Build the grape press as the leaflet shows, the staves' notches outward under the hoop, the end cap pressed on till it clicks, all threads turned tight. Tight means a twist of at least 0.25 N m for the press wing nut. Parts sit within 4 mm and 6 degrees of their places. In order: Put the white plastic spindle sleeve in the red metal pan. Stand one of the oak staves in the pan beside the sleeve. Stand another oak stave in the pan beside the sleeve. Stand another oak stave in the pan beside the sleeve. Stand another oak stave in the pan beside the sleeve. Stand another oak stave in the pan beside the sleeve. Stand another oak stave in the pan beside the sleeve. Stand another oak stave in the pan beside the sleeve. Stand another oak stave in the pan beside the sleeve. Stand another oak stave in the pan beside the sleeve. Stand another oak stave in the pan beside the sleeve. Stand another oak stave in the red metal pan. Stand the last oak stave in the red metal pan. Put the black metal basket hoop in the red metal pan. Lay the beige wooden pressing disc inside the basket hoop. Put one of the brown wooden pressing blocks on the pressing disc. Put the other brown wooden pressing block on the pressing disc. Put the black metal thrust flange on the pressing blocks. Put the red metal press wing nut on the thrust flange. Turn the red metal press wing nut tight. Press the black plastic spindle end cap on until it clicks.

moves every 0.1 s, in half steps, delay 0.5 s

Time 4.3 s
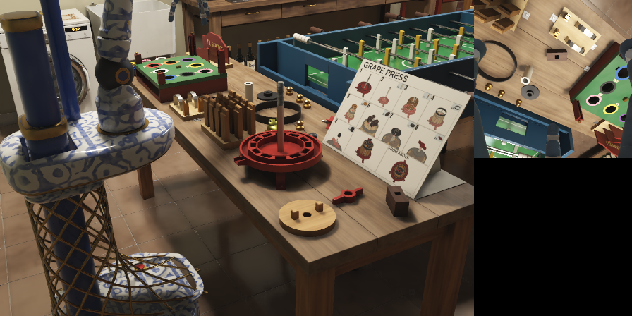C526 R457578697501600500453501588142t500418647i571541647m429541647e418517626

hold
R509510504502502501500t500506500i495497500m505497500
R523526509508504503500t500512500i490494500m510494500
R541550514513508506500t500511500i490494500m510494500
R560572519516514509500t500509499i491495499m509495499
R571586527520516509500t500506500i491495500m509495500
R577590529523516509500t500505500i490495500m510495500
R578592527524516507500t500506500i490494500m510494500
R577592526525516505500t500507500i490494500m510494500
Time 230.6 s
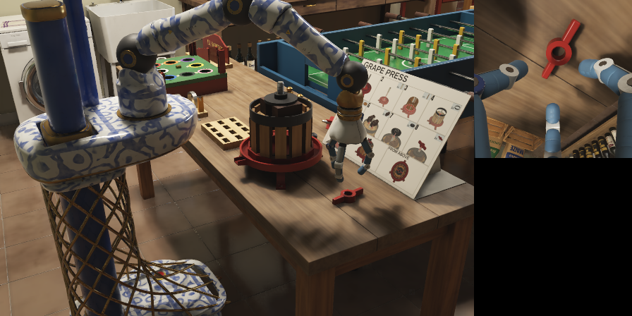C526 R561652537499600500552501414062t500461646i534520647m466519647e497549572

R502514504
R503528507
R503538507
R501540506500502500500
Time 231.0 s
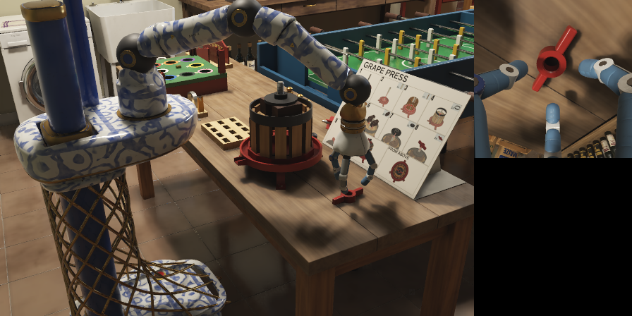C526 R563658537500600500554500416062t500461646i534520647m466519647e499556570

R499536502
R500526500
R500512500
hold
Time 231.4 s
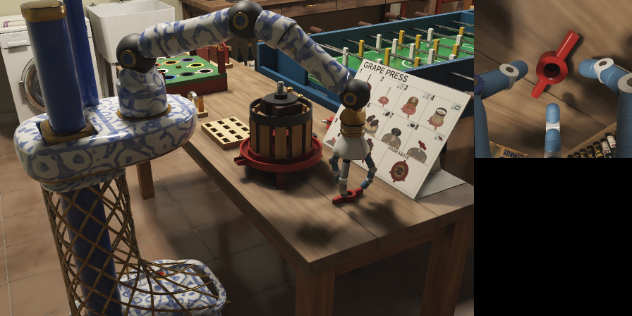C526 R563662538500600500554500416062t500461646i534520647m466519647e500557570

hold
R500500500t500505500i494497500m505497500
Rt500511500i490494500m510494500
Rt500512500i489494500m511494500
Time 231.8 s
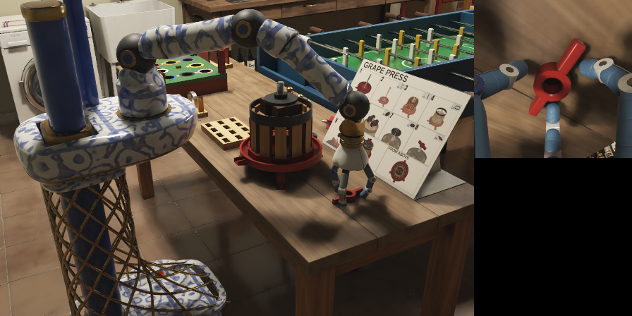C526 R563669538500600500553500415062t500461646i534520647m466519647e501563570

Rt500512500i489493500m511494500
Rt500503499i494497498m505497498
Rt500510496i486492493m513493494
Rt500519490i476486485m523487486
Rt500525487i470482480m529483481
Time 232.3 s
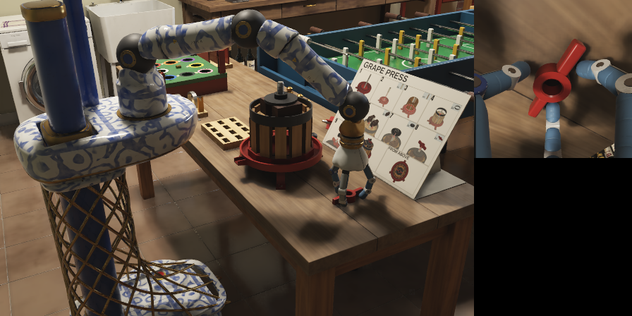C526 R563669538500600500553500415053t500466647i530517647m470517647e501563570

Rt500522489i474484483m525486484
Rt500516493i481486489m518490490
R500484500
R500460500
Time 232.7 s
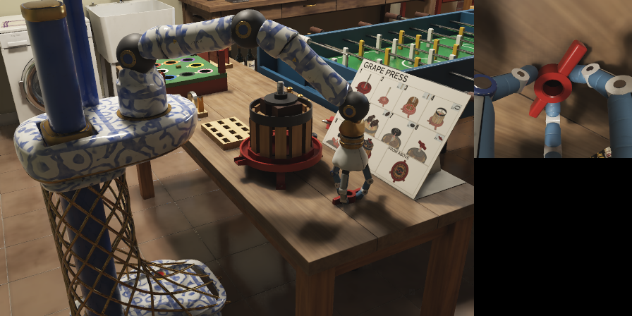C526 R563669538500600500553500415036t500473646i522513647m478512646e501563570

R498430503500498500500
R497398505500494500500t500517492i479485487m520489489
R490378510499488502500t500520491i477483485m523487487
R487376515499482502500t500523489i474481483m525485485
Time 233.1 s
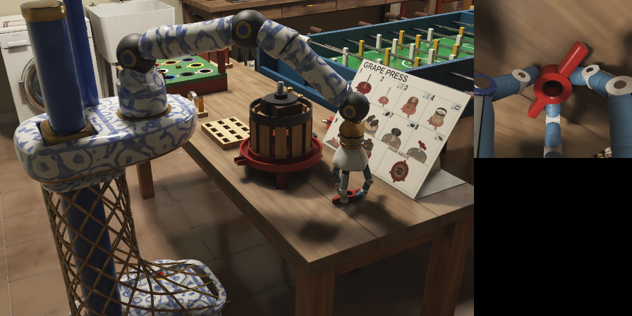C526 R563669538500600500553500415033t500475645i521514646m479512645e501563570

R481378524502472501500t500524488i473480481m527485483
R475380533502462501500
R465384544500450500500
R457392555500438500500
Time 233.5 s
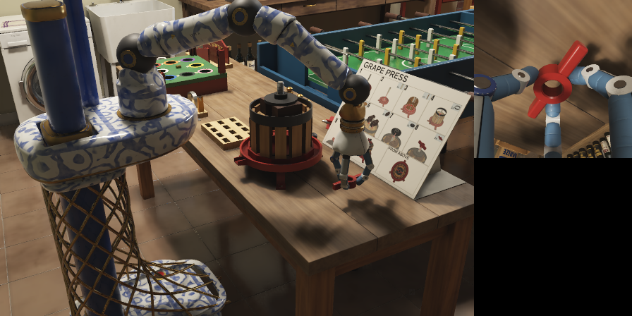C526 R563655539501600500555500416033t500474645i521513646m479512645e499553572

R452406566499424502500
R443420575501412503500m525484484
R438434583501404503500
R435446587502402501500
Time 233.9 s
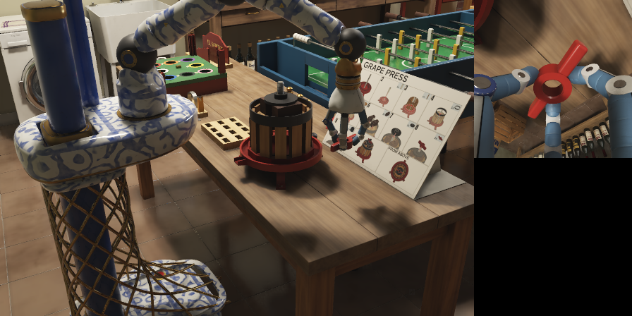C526 R559629543500600500570500429033t500474645i521513646m480512645e490534576

R435456587502402501500
R437462585499400502500
R438468583499402502500
R438476583501404503500
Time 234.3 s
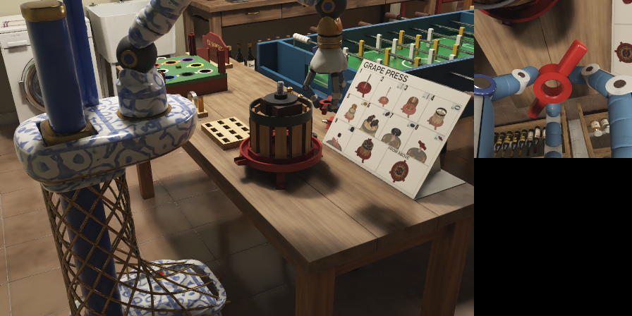C526 R549608557501600499597499476033t500474645i522513646m480512645e476517582

R448492569501420503500
R467510545502448501500
R484514523502472501500
R494508508i473479481
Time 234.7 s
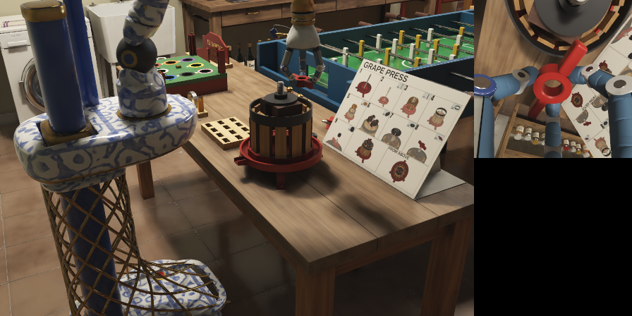C526 R535598575501600499588500548033t500474645i521513646m480511645e459506588

hold
hold
hold
R503508502499498504500
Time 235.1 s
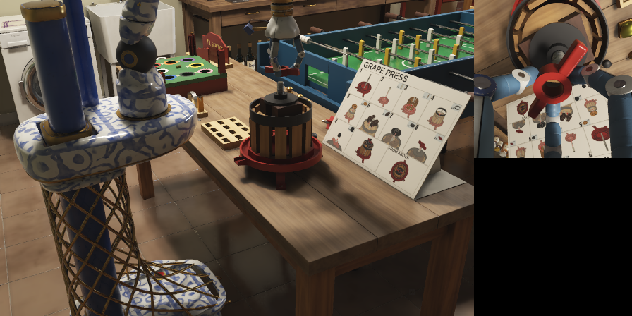C526 R524597589500600499548500588033t500474645i521513646m480511645e448501592

R507518505498496506500
R506518502
R502514501
R498514499500500500500
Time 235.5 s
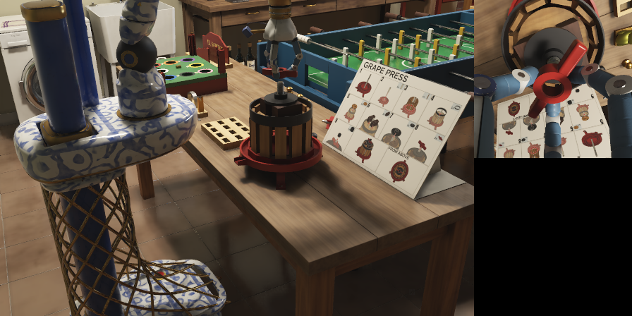C526 R523598591500600500544500590033t500474645i522512646m480511645e448501592

R500518500
R500522500
R500522500500504500500t500525487i473479481m524484485
R498514499500526500500
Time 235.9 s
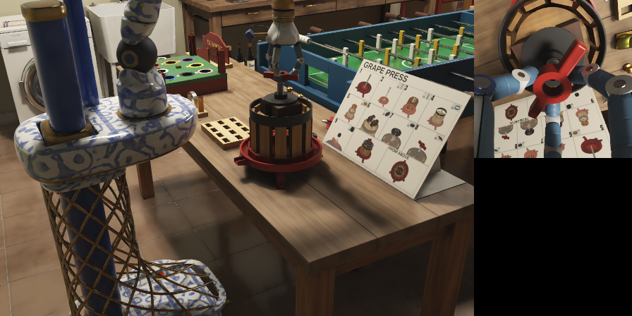C526 R524601591497600499542502591033t500474645i522512646m480511645e452503591

R500506500498552499500
R500500500497572501500
R500500500497580501500
R500500500498574499500
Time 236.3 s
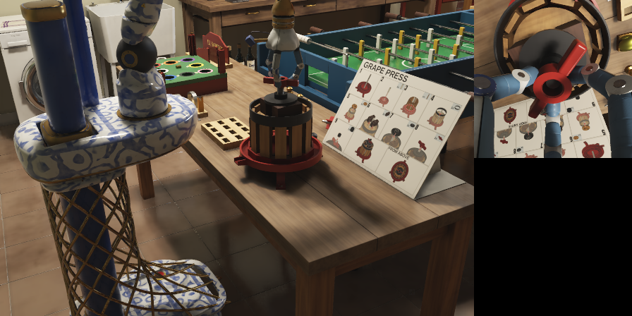C526 R524605591497600499542502591033t500474646i522512646m480511645e454503591

R498500499500560500500
R500500500500534500500
hold
R499500502500502500500t500525487m523485486
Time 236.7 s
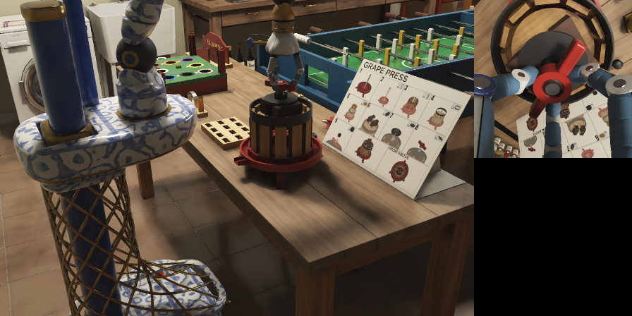C526 R524607591497600499570503571033t500474645i522512646m480511645e455504592

hold
Rt500505497i489491494m506496497
Rt500477503i513507502m488507502
Rt500476503i516509504m484509504
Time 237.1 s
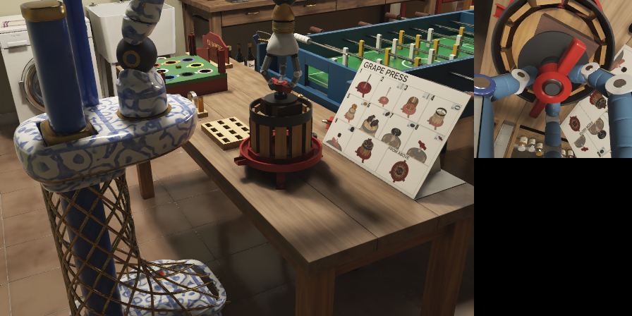C526 R524608591497600500594503535033t500474646i522511646m481511645e455504593

Rt500476502m484510504
Rt500476498i516510501m484510502
Rt500479498i516511500m484510501
Rt500485499i516511500m483510500
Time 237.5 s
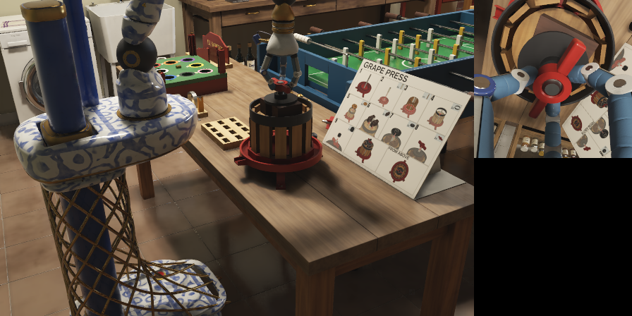C526 R524607591497600500594503534035t500472645i522511646m480511645e455504593

Rt500491500i516511498m483510498
Rt500495500i513508497m486508497
hold
Ri504502499m495503499
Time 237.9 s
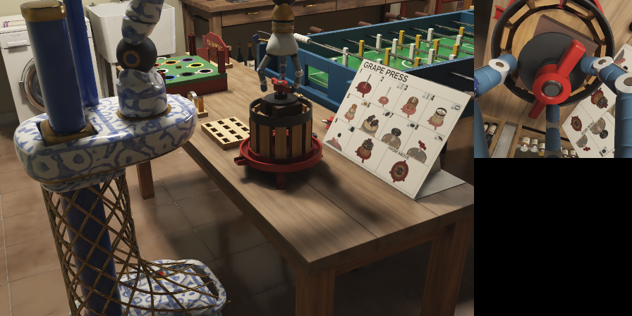C526 R524608591497600500594503534077t500445648i538520649m463521649e455504593

hold
Rt500502500
R502500501
R514502512499500497500
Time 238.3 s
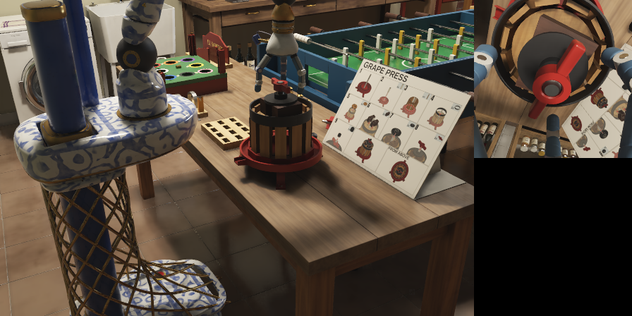C526 R524608591497600500594503534119t500428647i557533648m444532648e455504593

R526504523
R533502533501500496500
R535500541
R533500547
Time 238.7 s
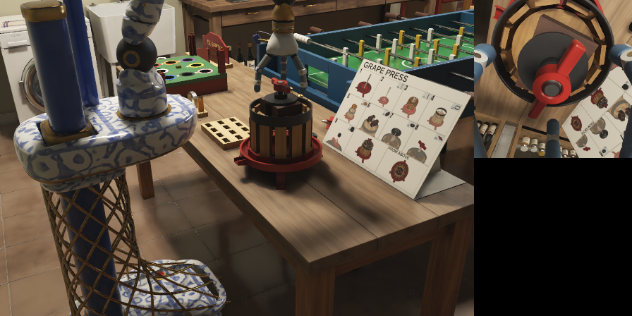C526 R524608591497600500594503534126t500428647i561535647m439535647e455504593

R535502548501498498500
R550500537e539522503
R566500517e551530496
R569500484t500503501
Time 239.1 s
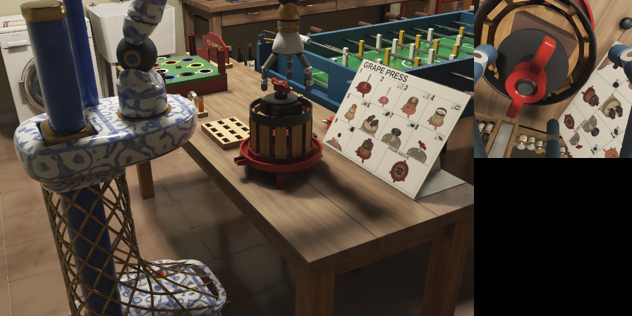C526 R530608597499600500594501534125t500429647i561535647m439535647e458505594

R557500456t500505501
R528500434t500506501
R497502427498498499500
R463500438t500501500
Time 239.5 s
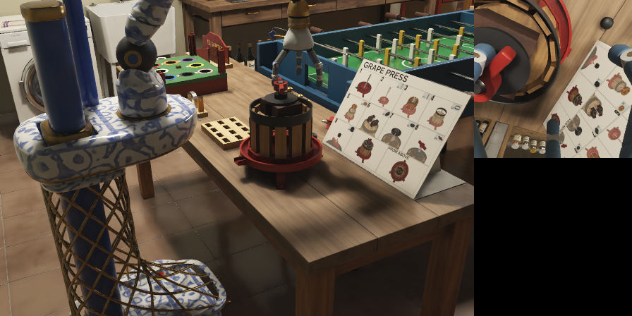C526 R539608606500600500594500535126t500427646i561535647m439535647e465508596

R436500459t500496499
R427500493t500491498
R431500526500498500500t500486497
R454500556t500486496
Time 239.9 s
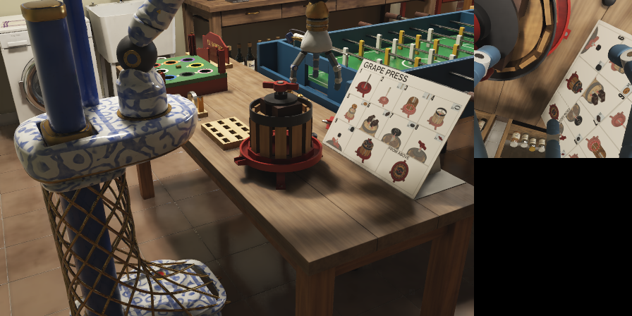C526 R549609596500600500594500535123t500433647i561535647m439535647e473514593

R482500572t500490497
R517500570t500499500
R545500555t500511503
R566502528t500523505
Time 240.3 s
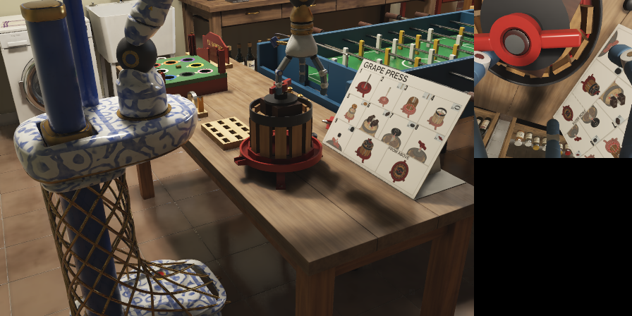C526 R536609590500600500593500536125t500429647i561535647m439535647e464508591

R573502497t500530504
R562502463501498498500t500529502
R539500440t500516501
R506498429t500494500
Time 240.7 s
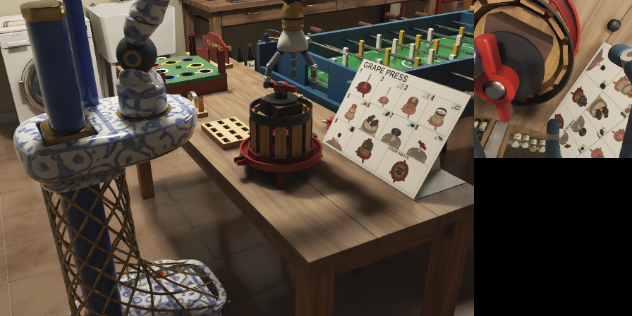C526 R534609604500600499593500536133t500418644i561535647m439535647e461507595

R474500431t500470497
R444502454500498500500t500458492
R428502482t500462489
R430500517t500471487
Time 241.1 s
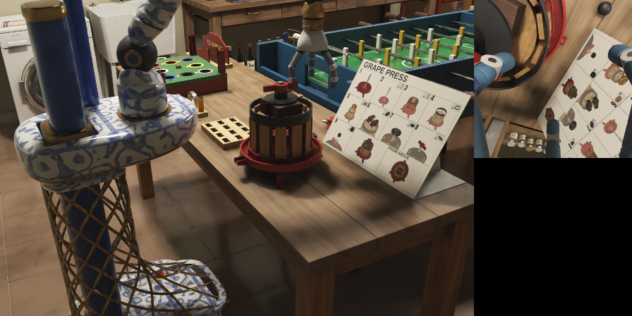C526 R548609601500600500593500537111t500450648i561535647m439535647e472513595

R444498546t500497497
R473500567t500521506
R503500573t500541511
R539502563t500539509
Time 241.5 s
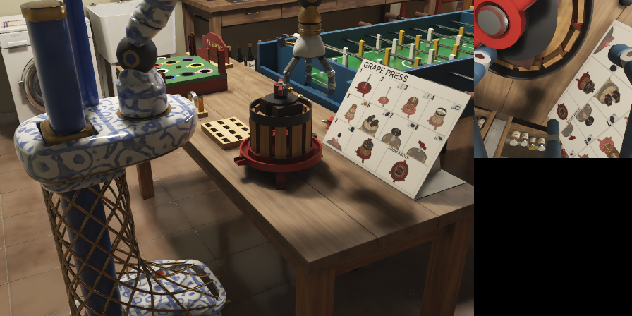C526 R541610589500600500593500538131t500420645i561535647m439535647e469511591

R564502541t500535505
R573500507500498500500t500528501
R567500473t500510500
R545500446t500483498
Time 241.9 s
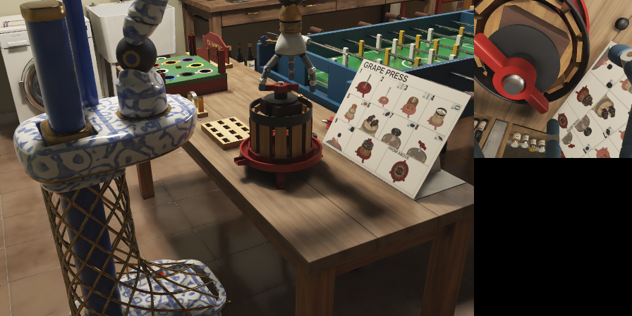C526 R531609599501600500593500538134t500416642i561535647m439535647e460506594

R519502430t500463497
R482502431t500459494
R452500443t500464489
R432498472t500473489
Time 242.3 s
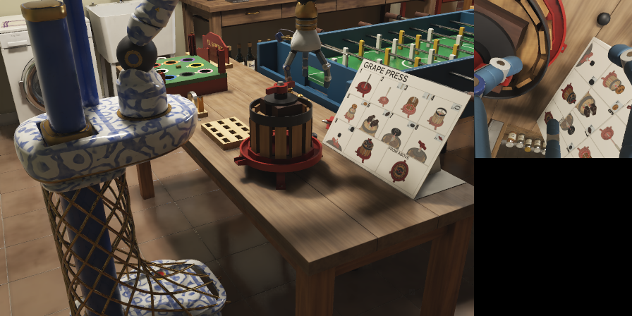C526 R544610605500600499592501539106t500458649i561535647m439535647e469511596

R426500505500498500500t500485492
R439500538t500508503
R462500562t500533511
R494500571t500541509
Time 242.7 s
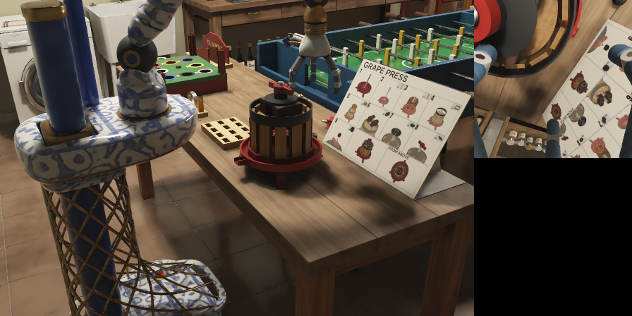C526 R546610591500600500592500539129t500424646i561535647m439535647e472513592

R527500570t500539506e525512513
R555502547t500532502
R571502517t500521500
R570500483500498500500t500493500
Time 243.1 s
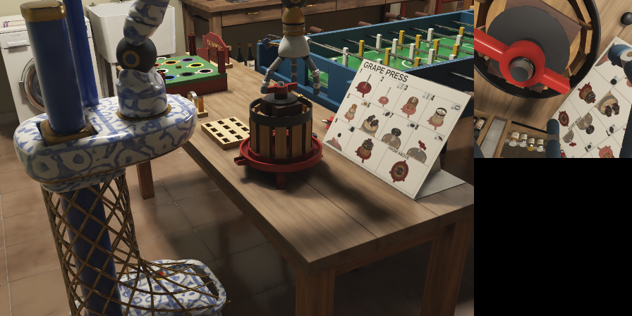C526 R532610594501600500592499540138t500409639i561535647m439535647e461507592

R556500454t500467497
R527500433t500457495
R494500428t500461490
R460500441501498498500t500471488
